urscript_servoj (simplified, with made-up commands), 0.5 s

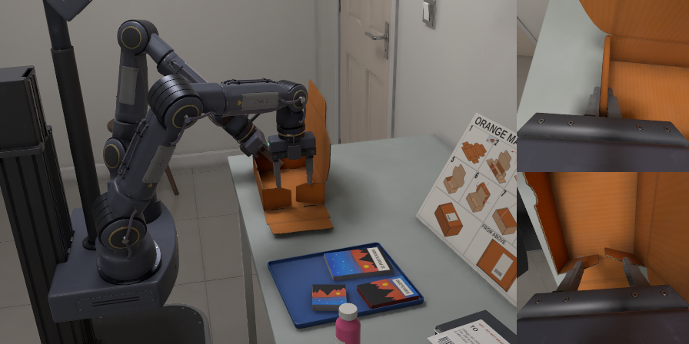R joints -12 29 13 82 -25 78 -58, 491 -117 73, 2 0 -100, 100 -3 2, 68. L joints -45 18 -24 121 -71 23 76, 489 112 28, 66 -2 -75, -4 -100 0, 9. Torso joints 267. Base. Camera 238 -1474 733, 11 90 -42, 99 -15 -6
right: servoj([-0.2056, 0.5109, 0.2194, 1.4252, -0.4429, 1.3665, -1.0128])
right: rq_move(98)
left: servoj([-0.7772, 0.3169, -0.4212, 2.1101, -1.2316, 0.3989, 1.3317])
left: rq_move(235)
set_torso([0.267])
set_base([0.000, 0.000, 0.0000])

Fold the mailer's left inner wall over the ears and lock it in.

right: servoj([-0.1977, 0.5240, 0.2143, 1.4413, -0.4429, 1.3489, -1.0111])
right: rq_move(93)
left: servoj([-0.8005, 0.3723, -0.4758, 2.1209, -1.3694, 0.3392, 1.4794])
left: rq_move(240)
set_torso([0.266])
set_base([0.000, 0.000, 0.0005])
